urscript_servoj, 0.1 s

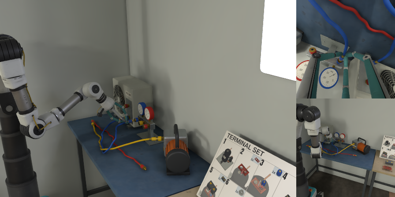R joints 4 -1 -19 107 -15 -75 -60, 601 -149 112, 63 -5 -77, 17 98 7, 4, tips 0 -18 198, 5 0 199, -1 2 198. Torso joints 472. Base. Camera -146 -1714 815, 47 82 -31, 86 -51 -4
servoj([0.0773, -0.0172, -0.3392, 1.8721, -0.2659, -1.3168, -1.0521])
rq_move(250)
set_thumb([0.000, -0.018, 0.198])
set_index([0.005, 0.000, 0.199])
set_middle([-0.001, 0.002, 0.198])
set_torso([0.472])
set_base([0.000, 0.000, 0.0000])

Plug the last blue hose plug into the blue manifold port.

servoj([0.1028, -0.0170, -0.3352, 1.8510, -0.2528, -1.3197, -1.0556])
rq_move(175)
set_thumb([0.000, 0.013, 0.185])
set_index([-0.039, -0.022, 0.172])
set_middle([0.038, -0.022, 0.172])
set_base([0.000, 0.000, -0.0001])
